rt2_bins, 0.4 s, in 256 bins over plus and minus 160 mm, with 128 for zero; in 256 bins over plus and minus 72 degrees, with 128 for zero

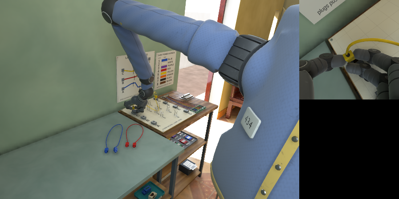R 379 -1002 50, 31 -59 -74, -94 -10 -32, 5, tips 0 -17 159, 15 16 160, -15 5 159. Base. Camera 399 287 684, -10 -91 -40, -100 9 5

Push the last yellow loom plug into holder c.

0 124 131 128 133 126 136 255 128 128 128 128 129 128 128 128 127 128 128 128
